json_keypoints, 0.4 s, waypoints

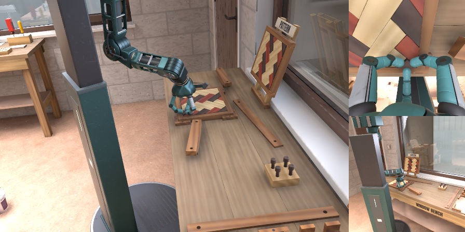R 240 -130 826, -2 1 -100, -84 -54 1, 16, tips 0 -16 137, 15 8 136, -14 8 137. Base. Camera -354 -1180 1479, 40 78 -48, 86 -50 -10
{"arm": {"points": [241.4, -131.4, 945.9, 254.6, -119.9, 825.8, 224.4, -139.5, 826.0], "thumb": [0.0, -15.7, 136.9], "index": [14.6, 8.4, 136.4], "middle": [-14.1, 8.2, 136.7]}, "base": [0.0, 0.0, 0.000]}

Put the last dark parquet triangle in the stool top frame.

{"arm": {"points": [241.0, -131.3, 946.2, 257.7, -117.6, 826.1, 220.5, -141.7, 826.3], "thumb": [0.0, -20.5, 136.8], "index": [17.9, 10.6, 136.3], "middle": [-17.4, 10.3, 136.6]}, "base": [0.1, 0.0, 0.000]}
